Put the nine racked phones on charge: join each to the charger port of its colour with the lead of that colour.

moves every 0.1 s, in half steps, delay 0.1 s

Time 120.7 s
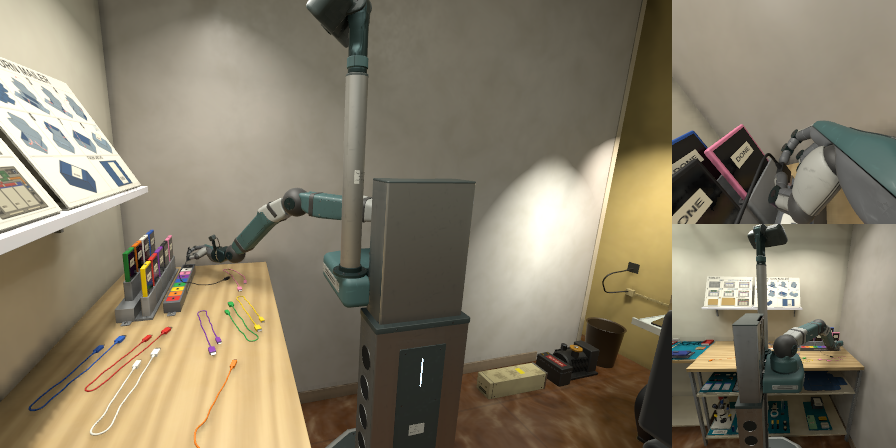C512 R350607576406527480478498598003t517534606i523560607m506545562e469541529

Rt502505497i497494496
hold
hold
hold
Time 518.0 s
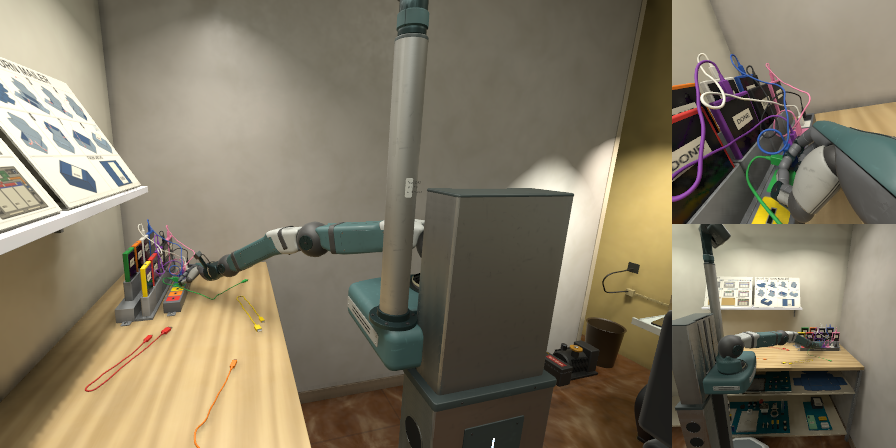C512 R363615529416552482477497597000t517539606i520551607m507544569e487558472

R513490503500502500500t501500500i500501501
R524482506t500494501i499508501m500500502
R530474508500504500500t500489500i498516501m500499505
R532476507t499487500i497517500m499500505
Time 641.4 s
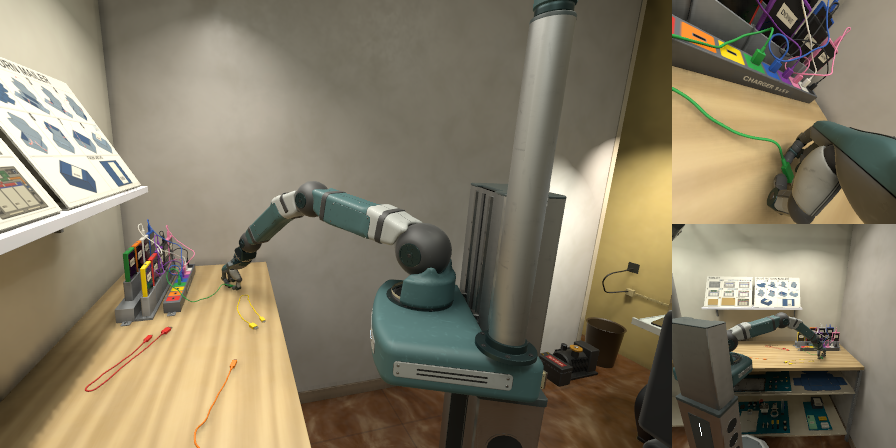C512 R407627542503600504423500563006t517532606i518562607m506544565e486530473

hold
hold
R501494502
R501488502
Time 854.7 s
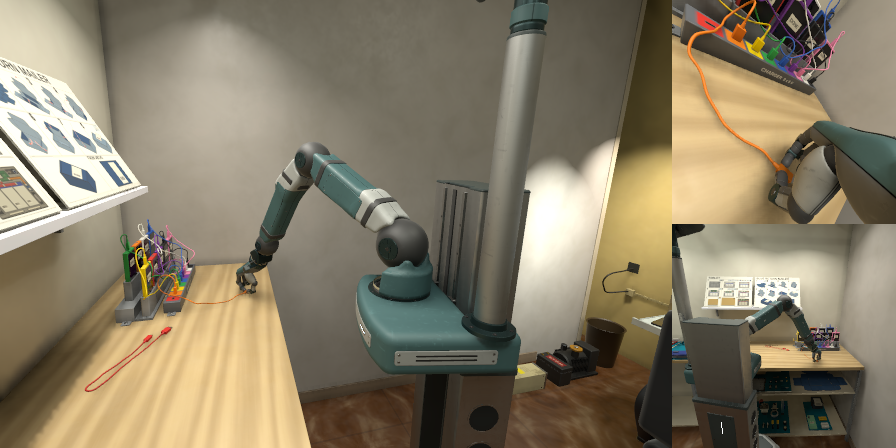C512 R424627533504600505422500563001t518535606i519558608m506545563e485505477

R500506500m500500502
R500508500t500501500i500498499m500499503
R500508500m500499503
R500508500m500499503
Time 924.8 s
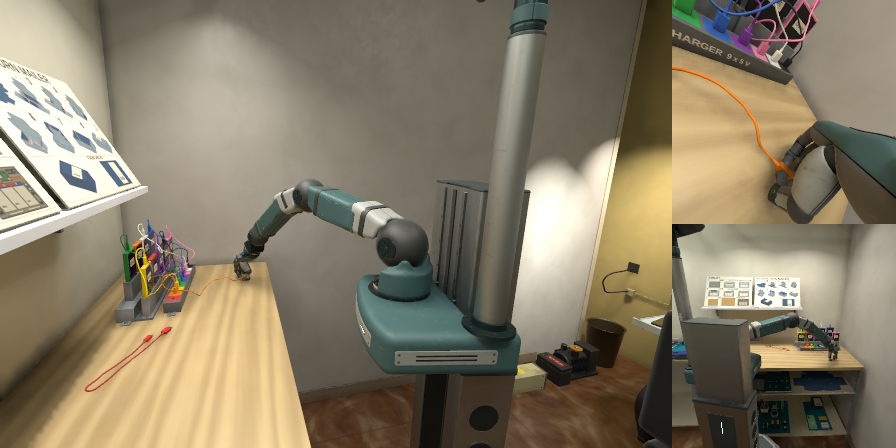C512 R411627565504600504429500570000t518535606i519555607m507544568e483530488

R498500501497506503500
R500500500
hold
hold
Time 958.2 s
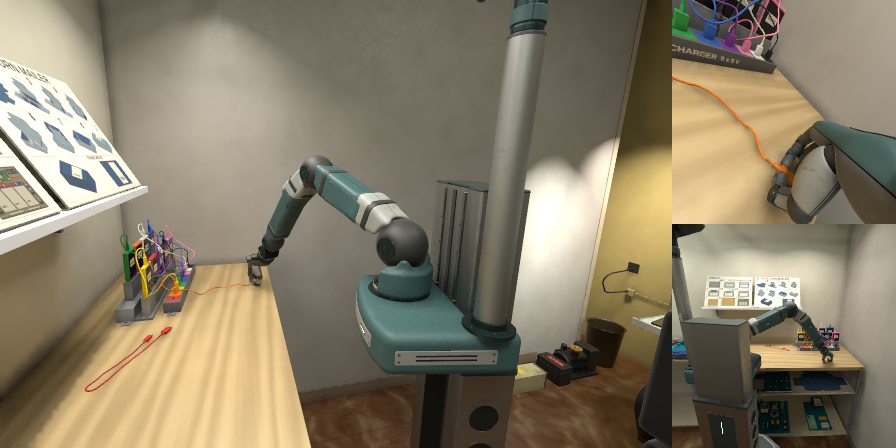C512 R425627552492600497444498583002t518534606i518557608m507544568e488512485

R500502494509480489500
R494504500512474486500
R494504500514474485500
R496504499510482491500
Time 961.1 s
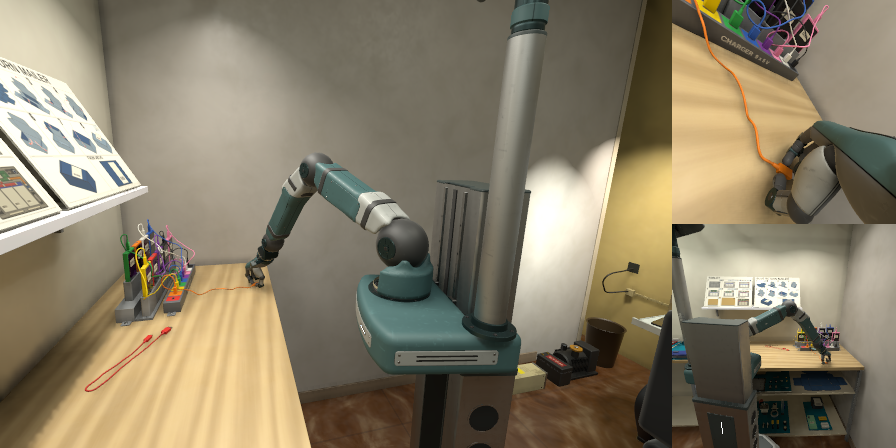C512 R427627551504600508427497568007t518531606i518562607m507544571e488512484

Rt499505501i500496501m500500503
hold
hold
Rt501500500
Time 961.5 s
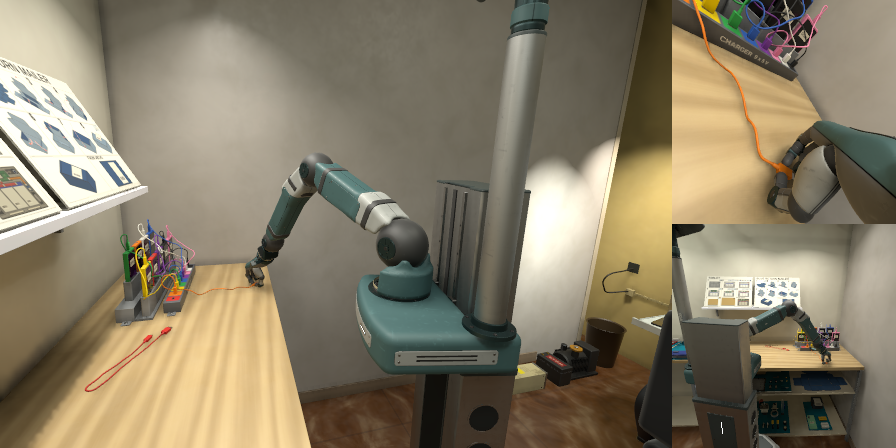C512 R427627551504600509427497568002t517534607i518559608m507544574e488511484

Rt500499499i500498499
Rt501502498i501496498m500500497
hold
Rt501503499m500500497
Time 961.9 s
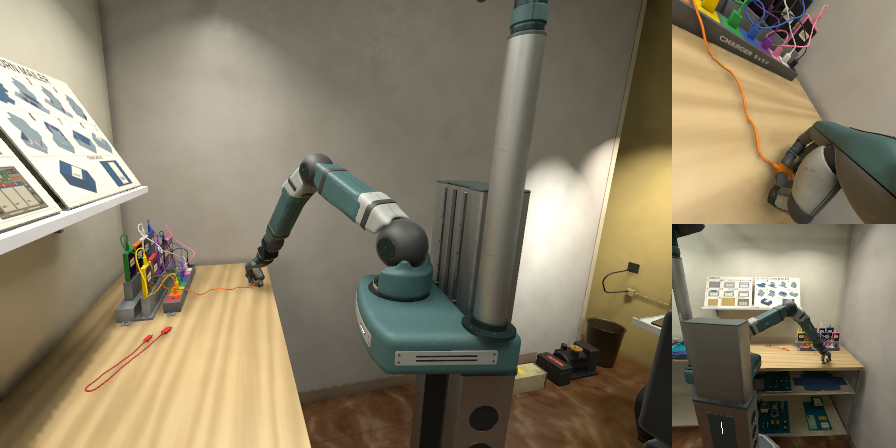C512 R427627552504600508427497568002t518534606i518558607m507544573e488512484

Rt500503499i500496499m500500497
Rm500500497
Rm500500497
Rt500503499m500500497
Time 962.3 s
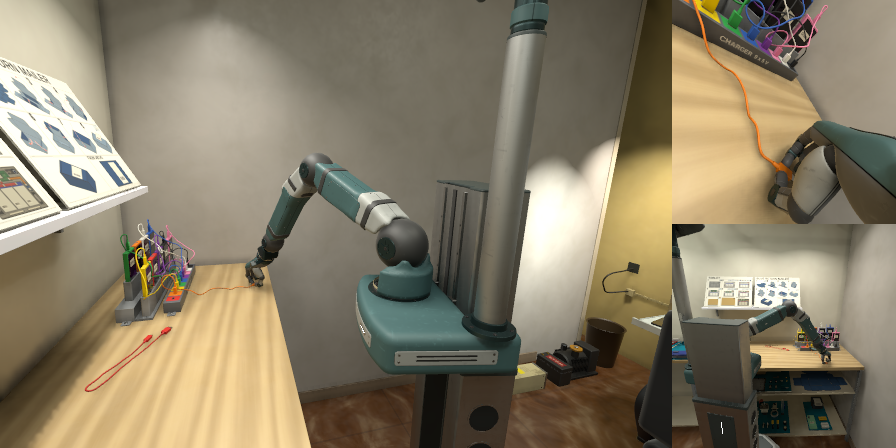C512 R427627551504600509427497568001t518534606i518558607m507544568e488512484

hold
Rt500506498i501494498m500500497
Rt501510495i502490495
Rt501511494i502489494m500501498
Ri502488494m500501498
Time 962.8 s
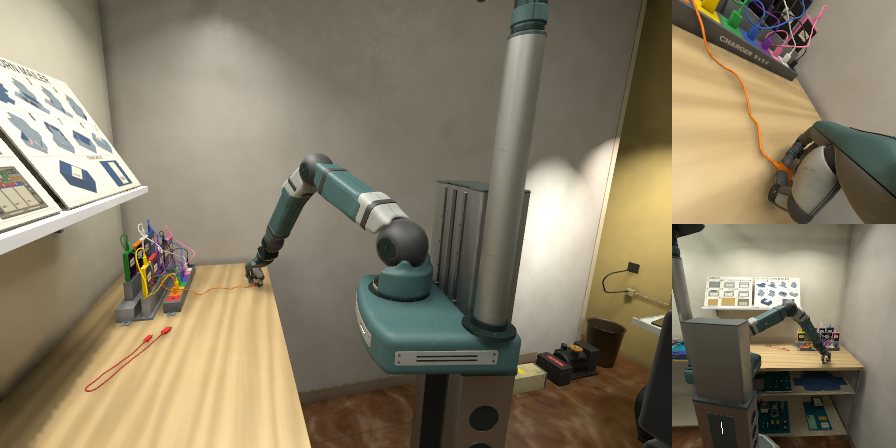C512 R427627552504600509427497568000t518536605i518558607m507544565e488512484

Rt500510496
hold
hold
R501484497
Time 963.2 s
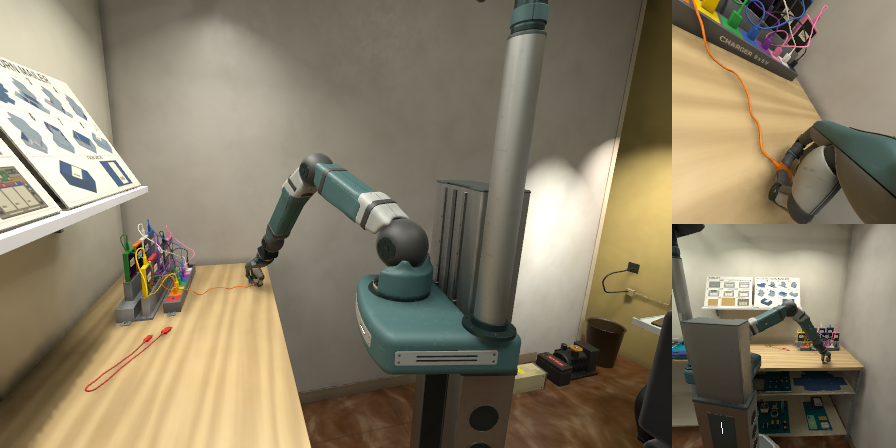C512 R427627551504600509427497568000t518536605i518558607m507545563e488512484

R501460497
R497444499499502503500
R492448496498506507500
R484466488498512513500
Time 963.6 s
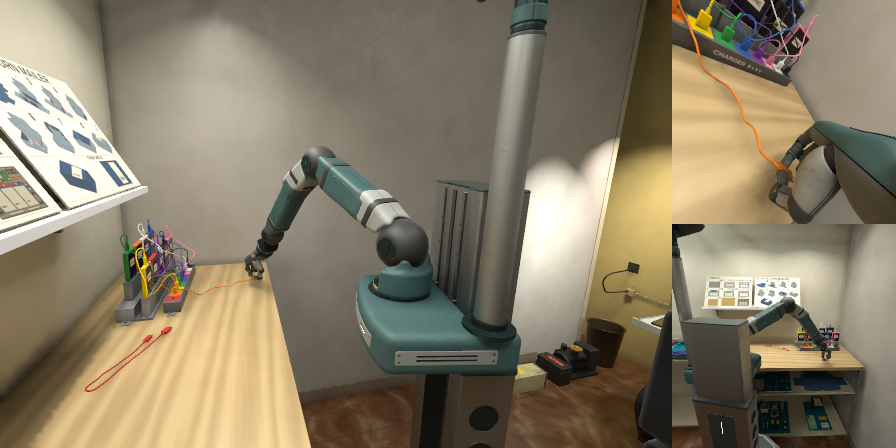C512 R426619551503600508428497569000t518536605i518558608m507545563e489507482

R475486481496518522500
R474500477495520525500
R476506478495518523500
R485504486497510516500
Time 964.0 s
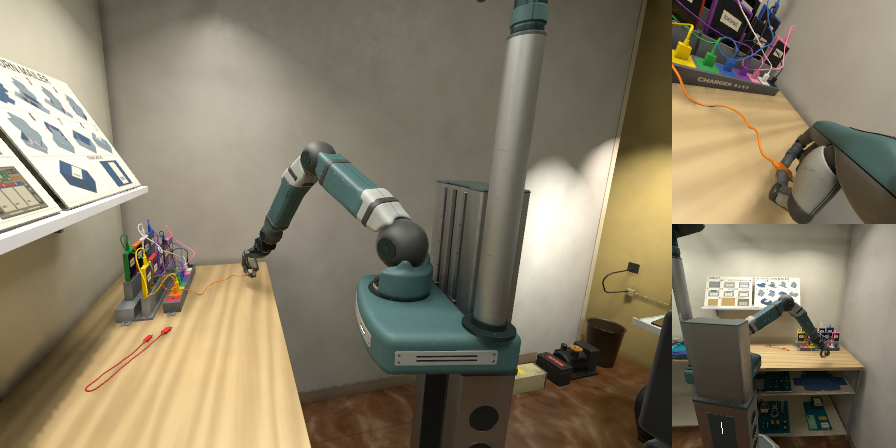C512 R421616547488599505438488578000t518536605i518558608m507545563e489504480

hold
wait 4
R500500500500500500500
Rt501509496i503488492m500500499
hold
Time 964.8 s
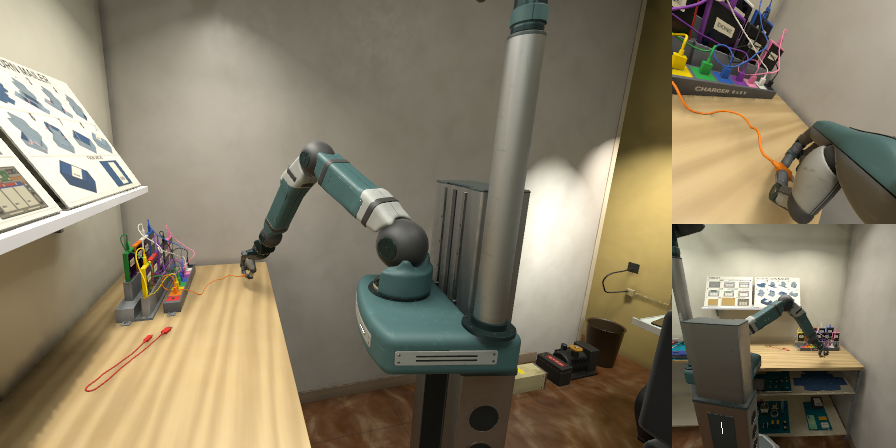C512 R419617546484599505441486580000t518536605i518558608m507545563e488504479

hold
R500516500498490486500
R501532502497480471500t500507497i502490493
R501538502496476468500
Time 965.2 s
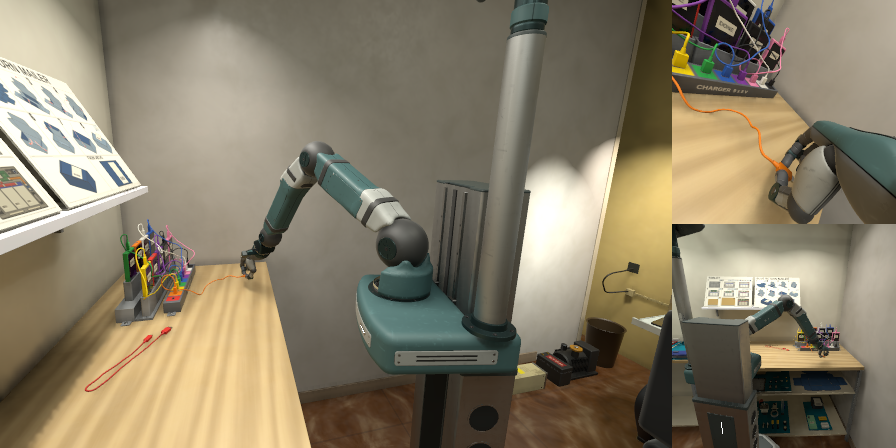C512 R420618546488599504438489578000t518536605i518557608m507545562e488505479

R503536501495478472500i502490494
R503530501496484482500t500507497
R503524501i502491494
R503514501499498498500
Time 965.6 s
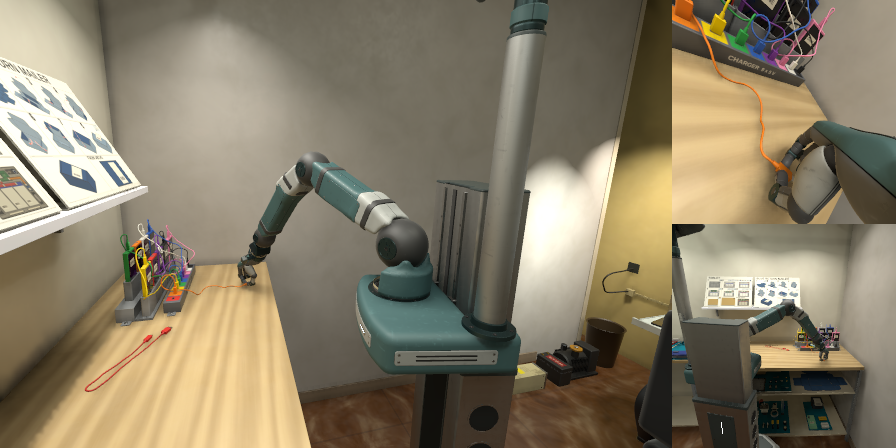C512 R421626546508600501426505567000t518536606i518557608m507545562e485512482

Rt500506498
hold
hold
R500506500t500506498i502492496
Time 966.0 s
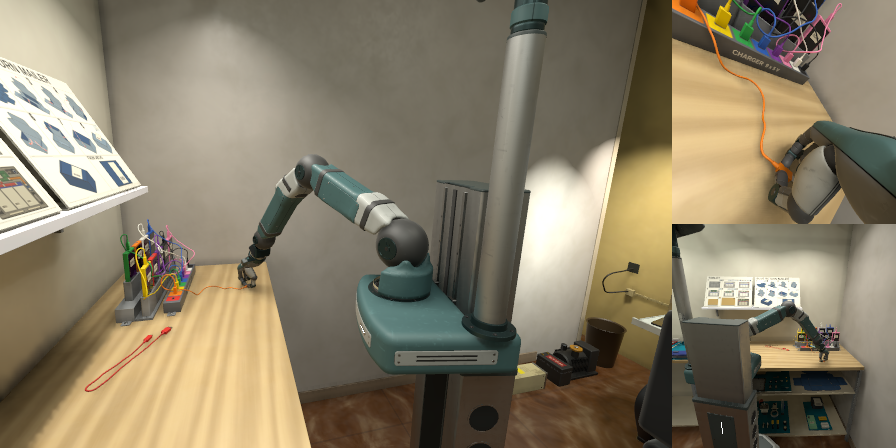C512 R421627546508600501426505567001t518535606i519557607m507545562e485513482

R500510500t500504498i501494496
Rt500503499i501495497
hold
R502508499t499503499i500496499
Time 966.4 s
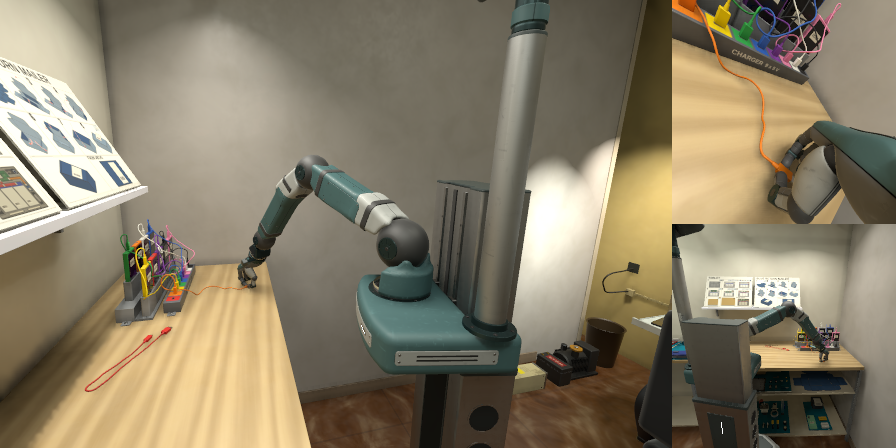C512 R421627546508600501426505567002t518534606i519557606m507545562e485513482

Ri500497499
Rt499503499m500500501
hold
Rm500500502
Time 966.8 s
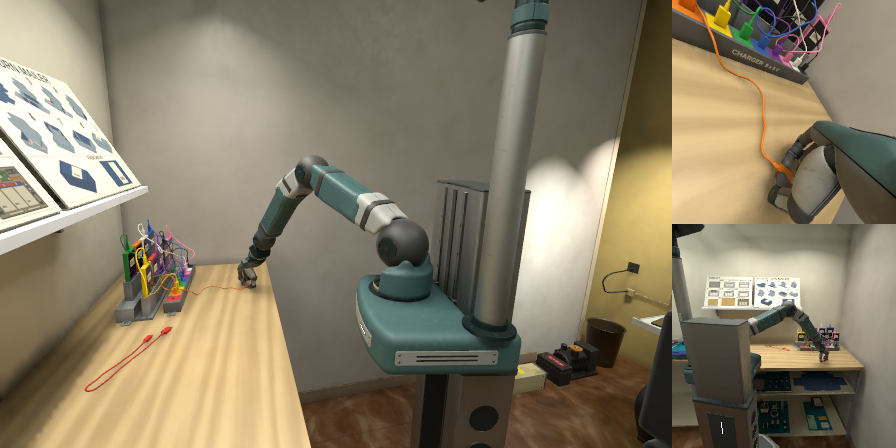C512 R421627546508600501426505567002t518534607i519557606m507545563e485513482

Rt500502499
Rt500504498m500500502
Rt500506497i501495498
Rt500508497i501493498m500500499
Rt500508497
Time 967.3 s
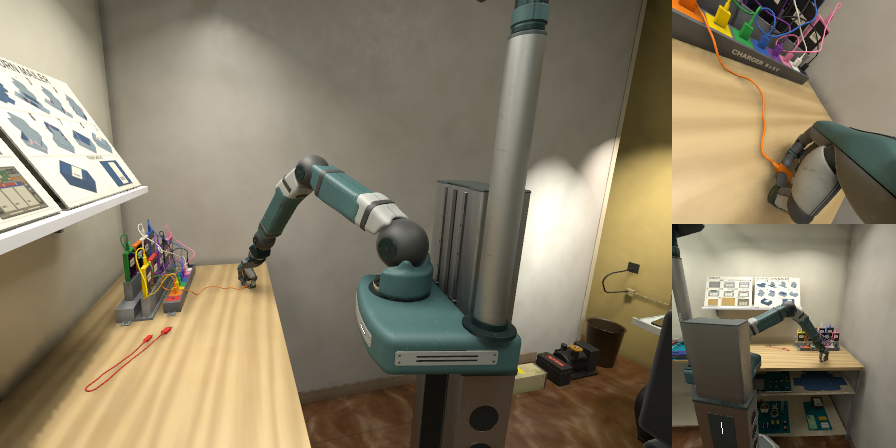C512 R421627546508600501426505567002t518534606i519557606m507545565e485513482

hold
Rm500500499
hold
hold
R502484499
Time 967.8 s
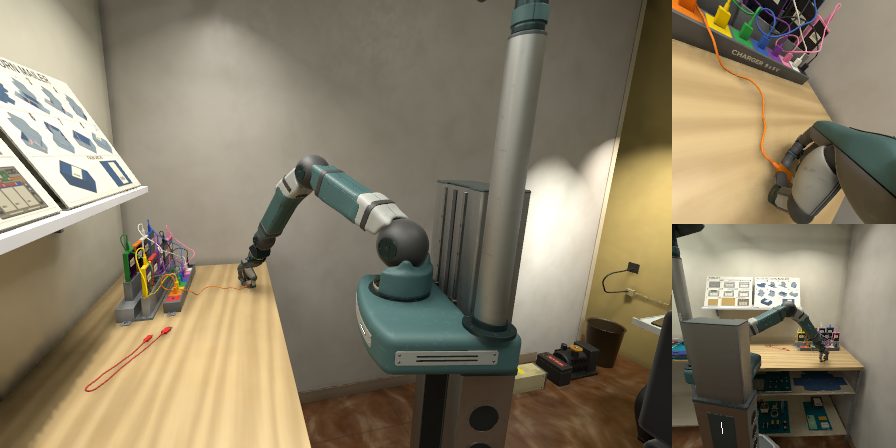C512 R421627546507600501426505567001t518534606i519557607m507545563e485513482

R500460500
R498444501501502502500
R500446500502506506500
R498466501502514514500
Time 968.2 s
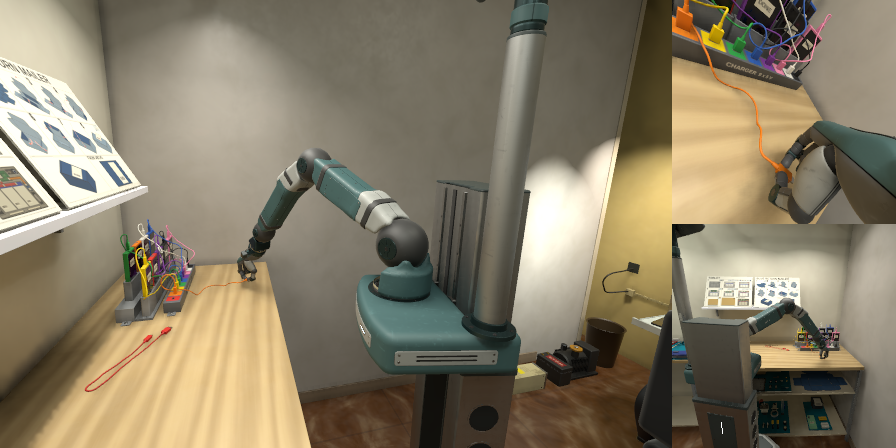C512 R421619546507600501427504568001t517535606i518557608m507545563e486508481

R497488499503520524500
R497502497505522528500
R499506496503520529500
R499504498502514518500
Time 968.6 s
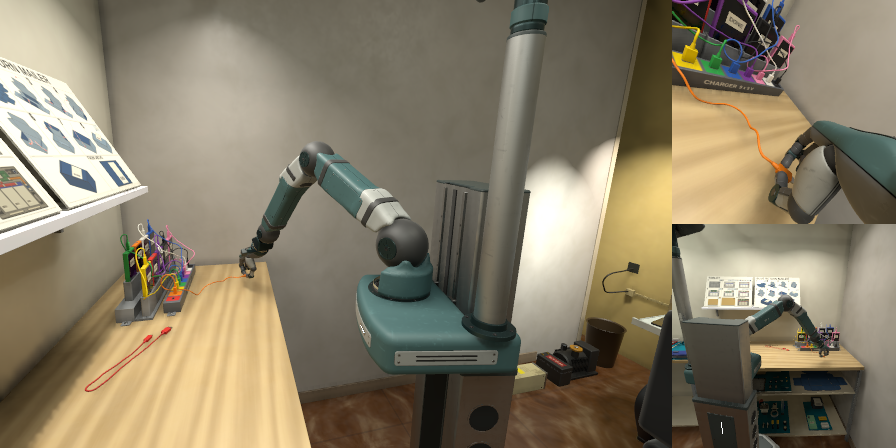C512 R420617546487599504439489578001t517535606i518557608m507545563e488504479

hold
hold
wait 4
R486486496499506511500
R470470491496512522500
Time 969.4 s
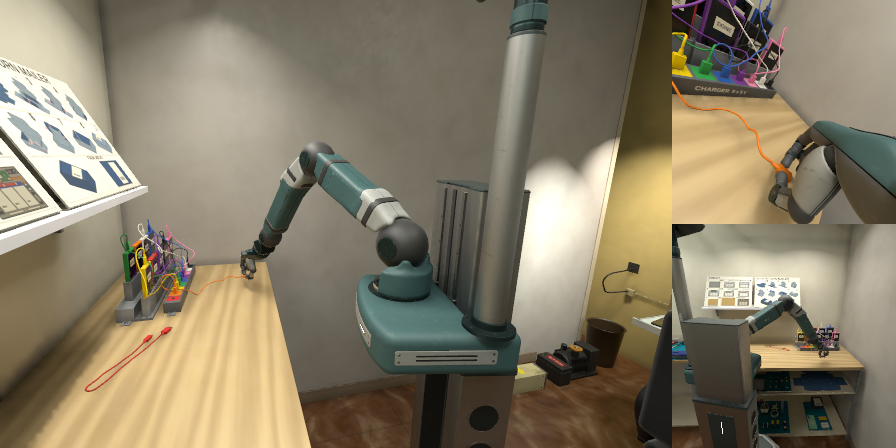C512 R419617546483599505442487580001t517535606i518557608m507545563e488504479

R455456485493518532500
R445448480492522540500
R440442477489522545500
R437440474486520548500
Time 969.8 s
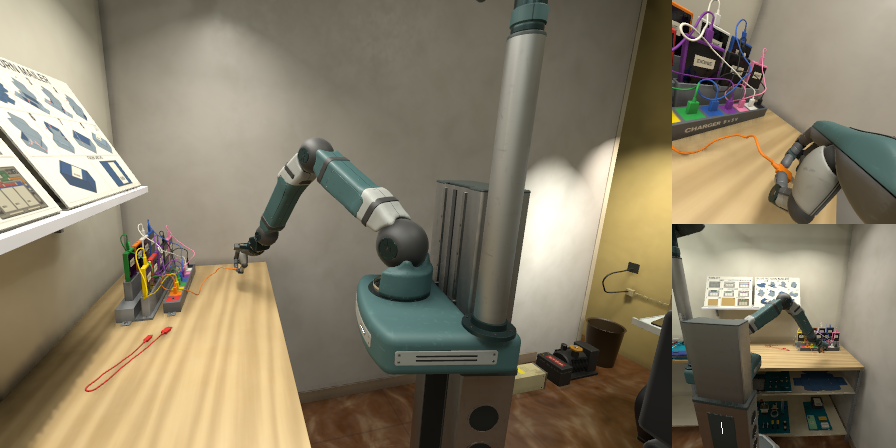C512 R410608543463593504456479587001t517535606i518557608m507545563e487501476

R434440470485518551500
R433440469483516552500
R435442468481514552500
R435444466480510550500
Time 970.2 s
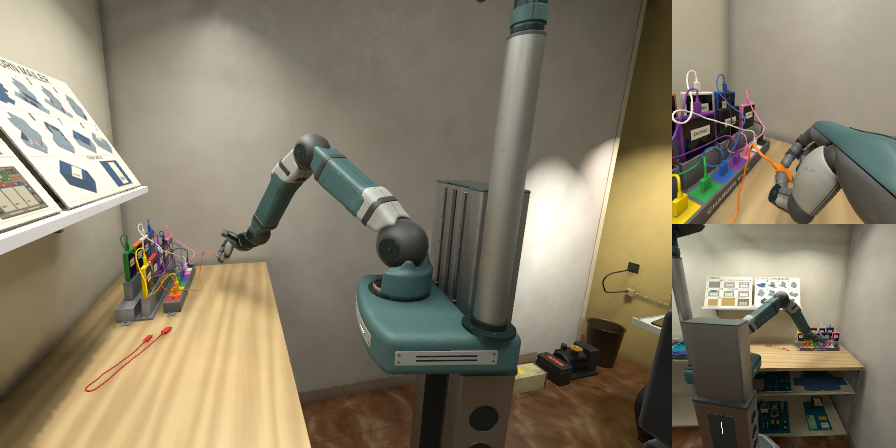C512 R393592536429571501479478595001t517535606i518557608m507545563e484499470

R435444466478508551500
R436444464476506551500
R437446461476502550500
R435448462475500548500
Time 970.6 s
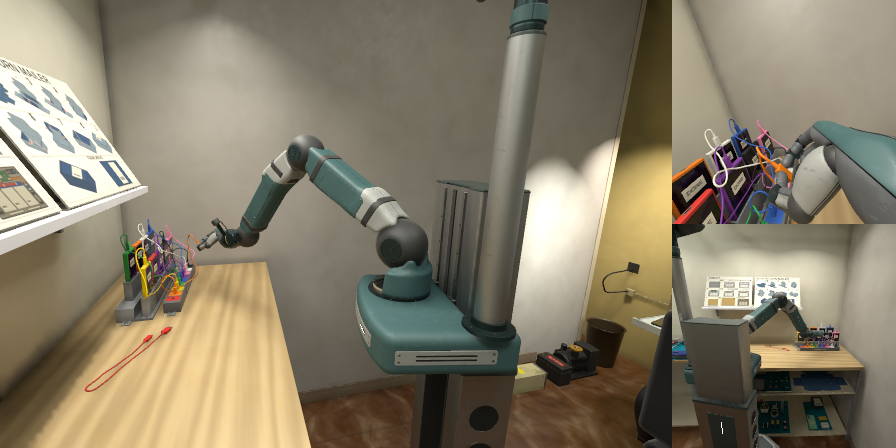C512 R380580530410543497490487599001t517535606i518557608m507545563e481501468

R429452462474496544500
R423458463477494539500
R420468466484492528500
R417478470490492516500
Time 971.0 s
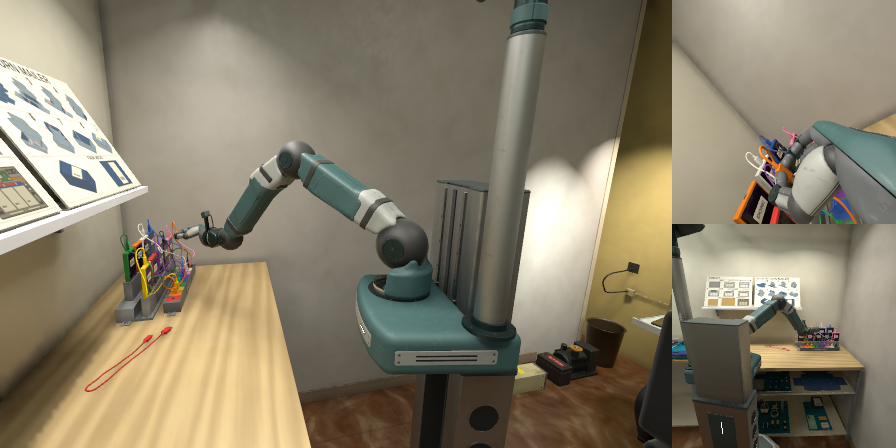C512 R362568520401508489489504599001t517535606i518557608m507545563e473508463

R416486474496492508500
R419492477499492503500
R433506481500494500500
R452520486502496499500
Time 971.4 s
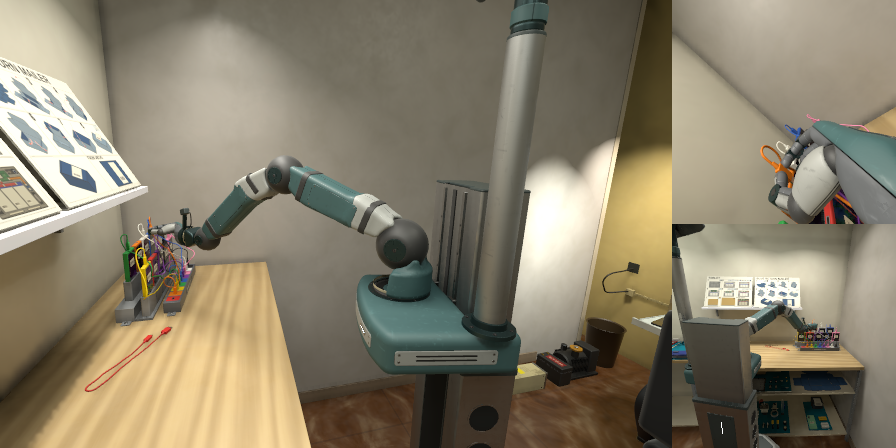C512 R346565515401503483483506598001t517535606i518557608m507545563e468515462

R468530491502496499500
R480532496
R492520500
R498508501
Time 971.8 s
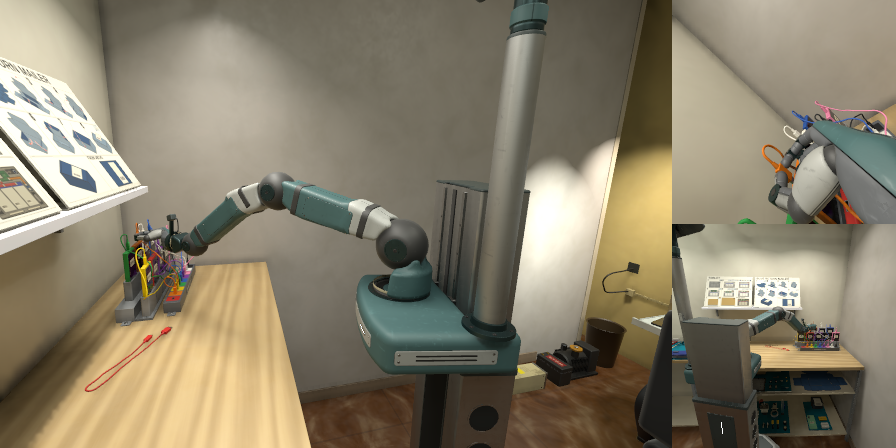C512 R338571512402503480480506598001t517535606i518557608m507545563e464526461

hold
hold
hold
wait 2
R490500516500502500500
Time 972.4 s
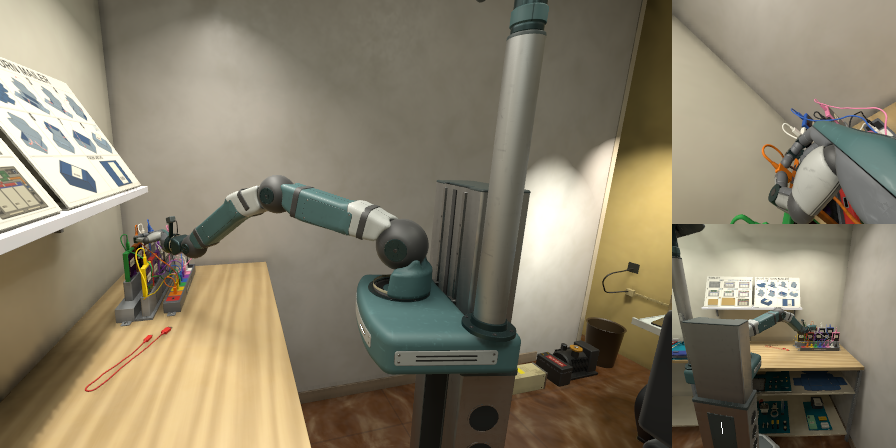C512 R338571512402503480480506598001t517535606i518557608m507545563e464526461

R481500531
R479504534498502501500
R485506526498502501500t501508496i501492496
R492504515
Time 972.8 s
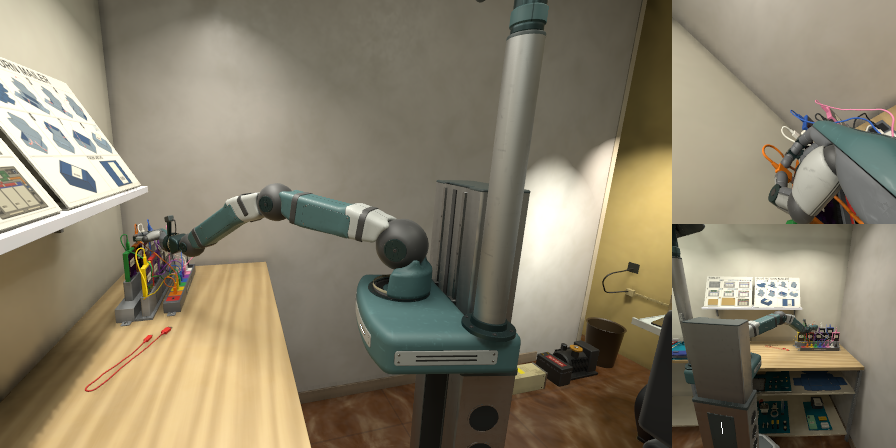C512 R335571517402503482482506598001t517535606i518557608m507545563e463533463

hold
hold
hold
hold
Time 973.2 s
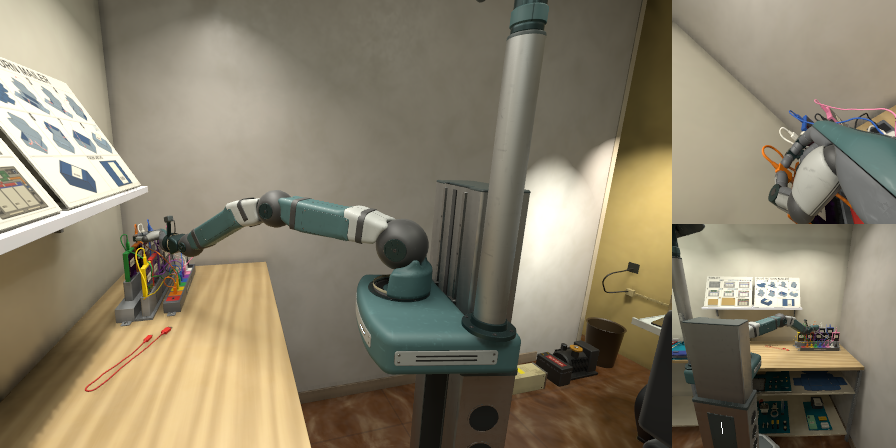C512 R334572519402503482482506598001t517535606i518557608m507545563e462536464

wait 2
R499500498
R499502498
R499504498
R500506500
R500508500
R500508500
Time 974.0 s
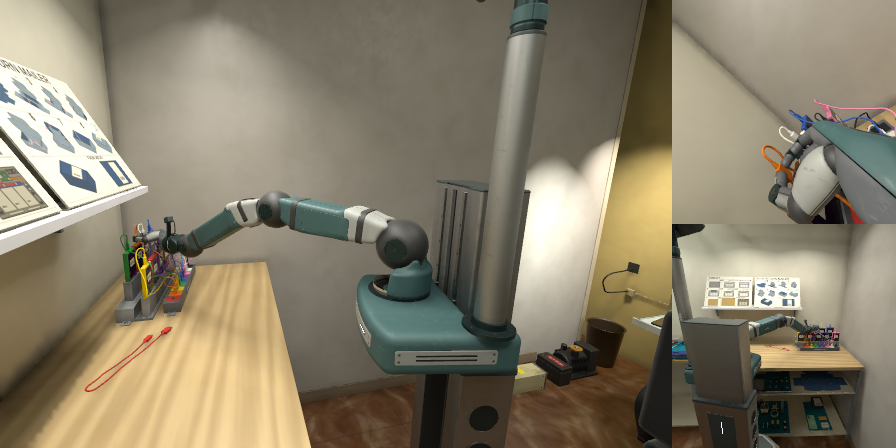C512 R334572519402502482482506598001t518535606i518557608m507545563e462537464

R499508498
R499510498
hold
hold
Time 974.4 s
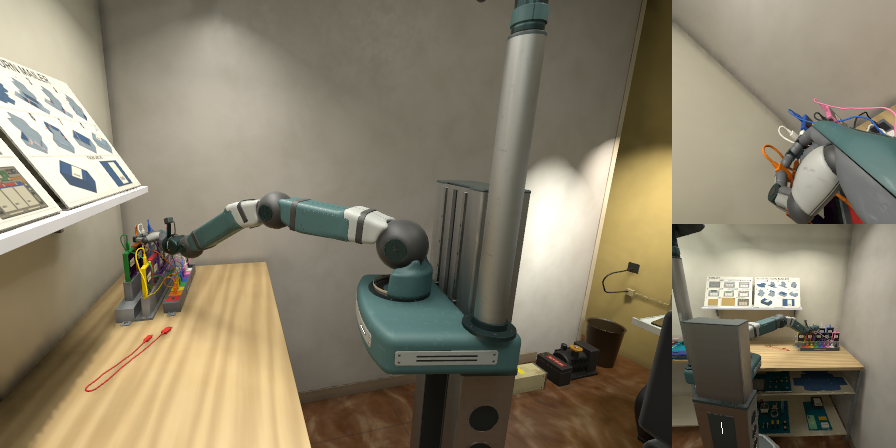C512 R334573519402502482482506598001t518535606i518557608m507545563e462537464

R500508500
R498508501
hold
R497508499
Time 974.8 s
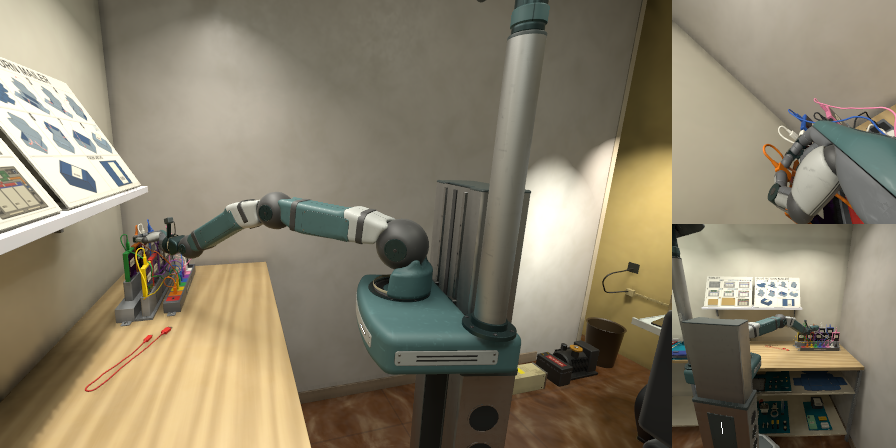C512 R333573519402502482482506598001t518535606i518557608m507545563e462538464

hold
R499508498
hold
hold
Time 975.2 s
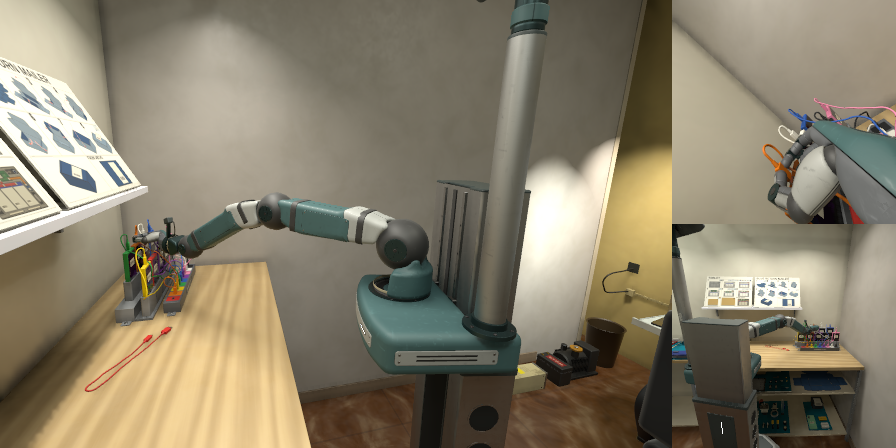C512 R333573519402502482482506598001t518535606i518557608m507545563e462538464

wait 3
R500508500501500497500
R498510501503500497500
hold
R500510500
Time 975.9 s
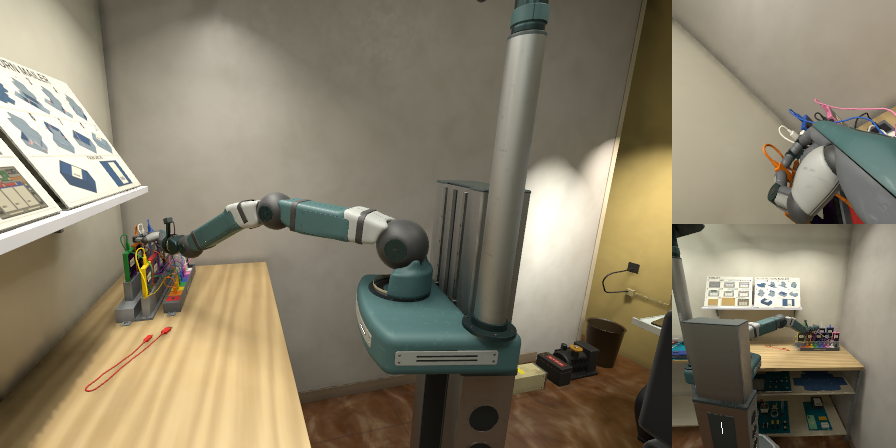C512 R333573519402503482482505598001t519535606i518557608m507545563e462538464

hold
R498508501
hold
R497508499
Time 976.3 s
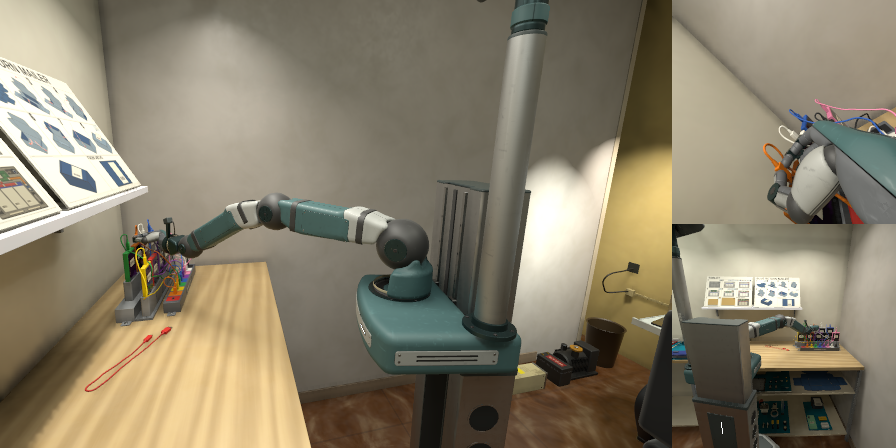C512 R333573519402504482482505598001t519535606i518557608m507545563e462538464

hold
hold
hold
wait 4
R500504500
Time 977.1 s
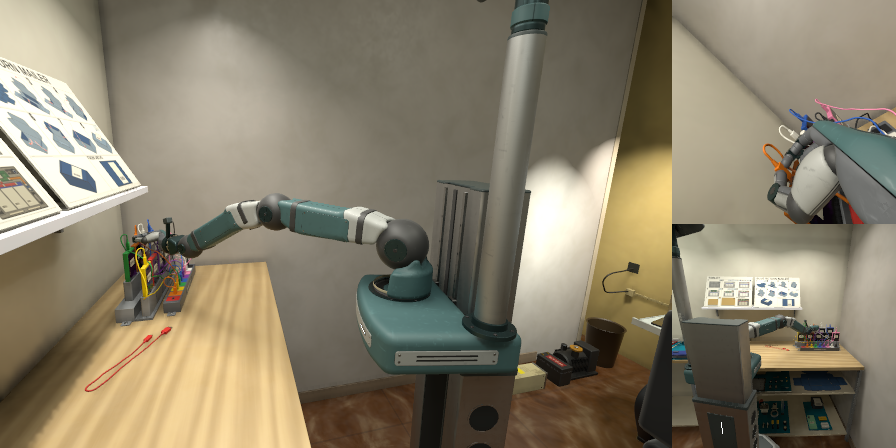C512 R333573519402504482482505598001t519535606i518557608m507545563e462538464

R501498502
R501498502505500496500
R500500500510500493500
R500500500509500495500
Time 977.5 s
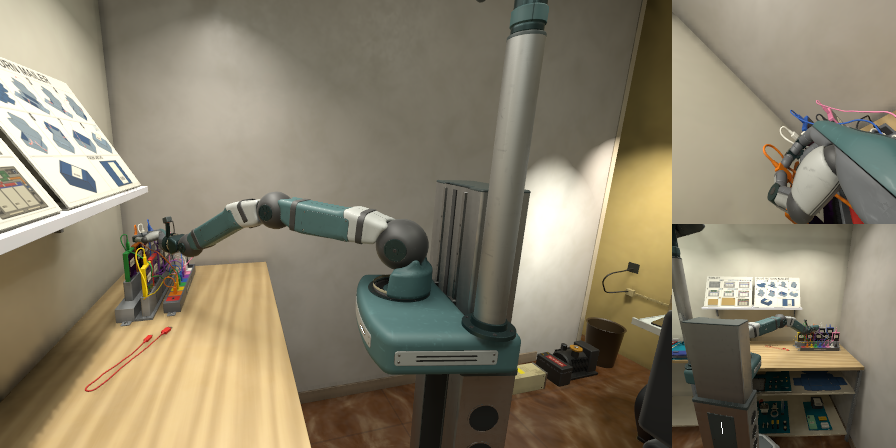C512 R333573519402506482482502598001t519535606i518557608m507545563e462537464

hold
hold
hold
hold
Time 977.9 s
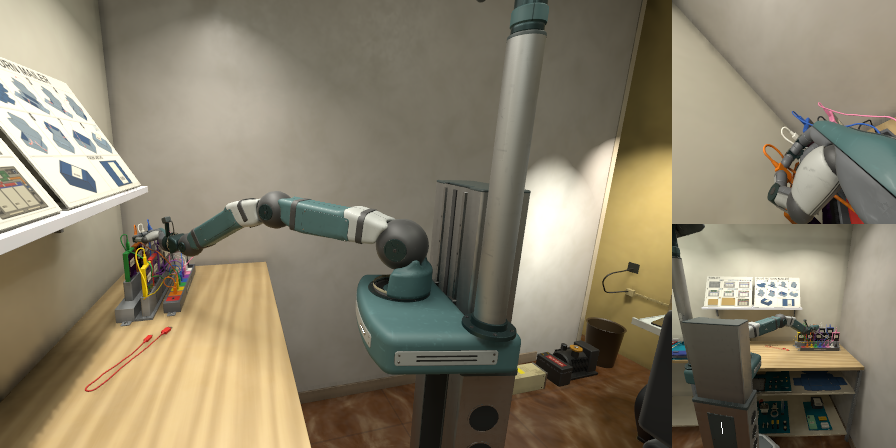C512 R333573519402508482482500598001t519535606i518557608m507545563e462537464

hold
hold
R501500502504500505500
R501500502505500509500
R500504500502500508500
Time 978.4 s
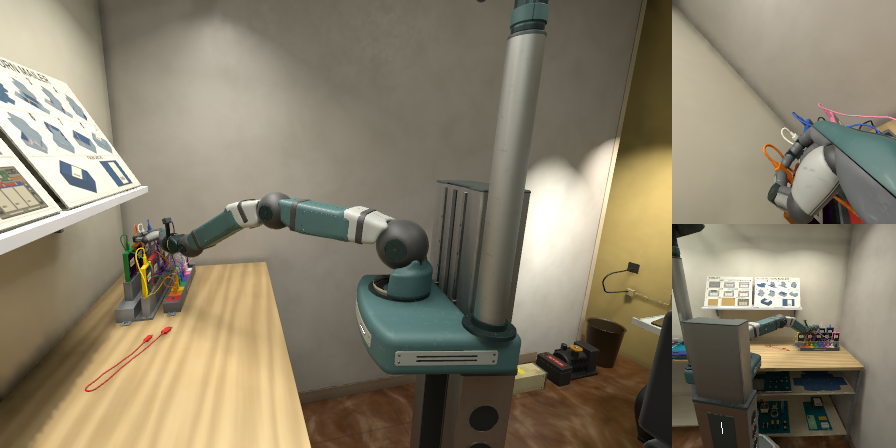C512 R333573520402506482482498598001t518535606i518557608m507545563e462538464

R500506500501500504500
hold
hold
hold
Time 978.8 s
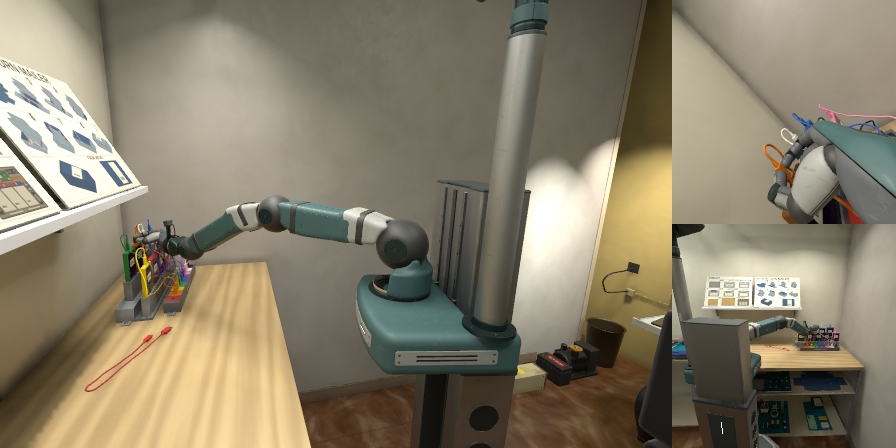C512 R334573520402504482482497598001t519535606i518557608m507545563e462540464

hold
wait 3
R499502498
R499500498
hold
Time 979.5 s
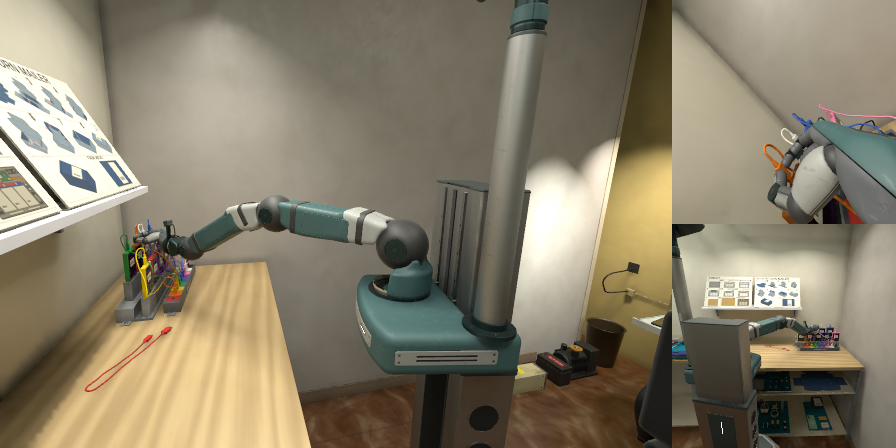C512 R334573520402504482482497598001t518535606i518557608m507545563e462540464

hold
R499502498
R499504498
R499506498
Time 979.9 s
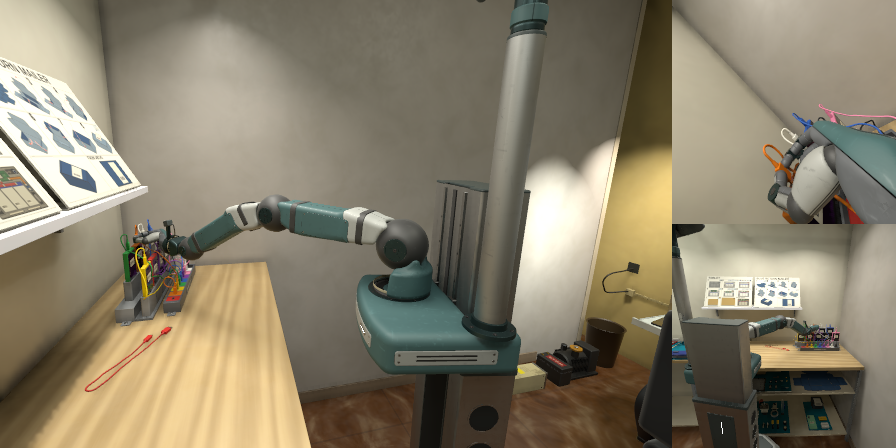C512 R334573519402504482482497598001t518535606i518557608m507545563e462539464

hold
R500506500
hold
hold
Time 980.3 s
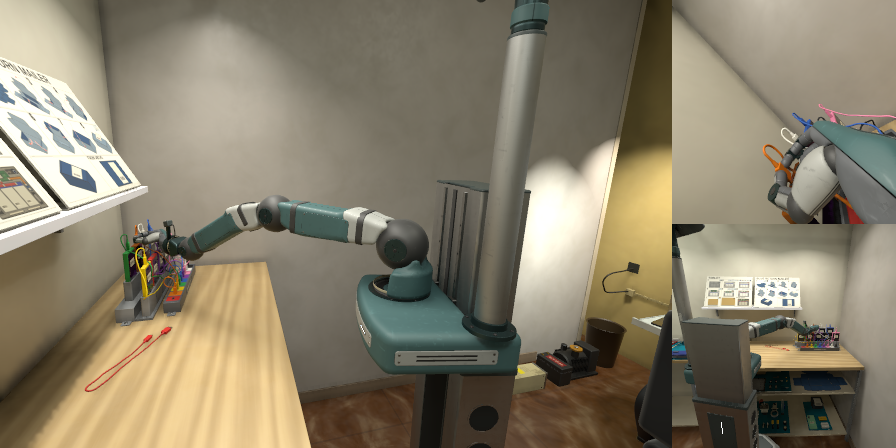C512 R334573519402504482482497598001t518535606i518557608m507545563e462539464

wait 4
R499500498
R499496498
hold
R500498500
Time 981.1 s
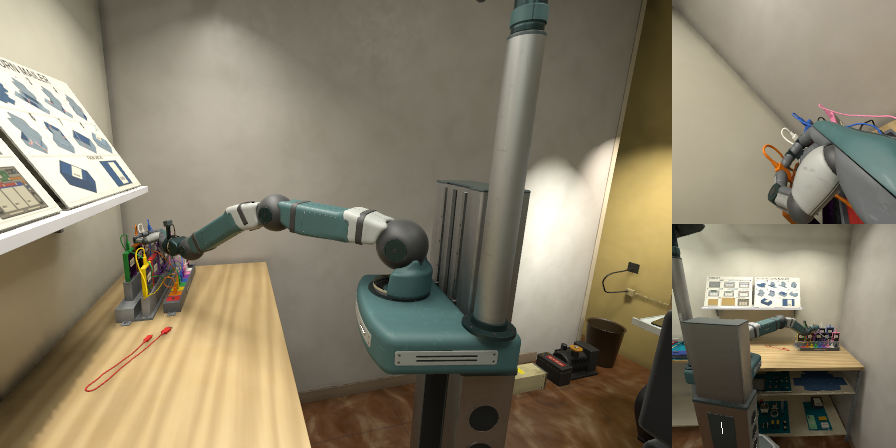C512 R334573519402504482482497598001t518535606i518557608m507545563e462539464

hold
hold
hold
hold
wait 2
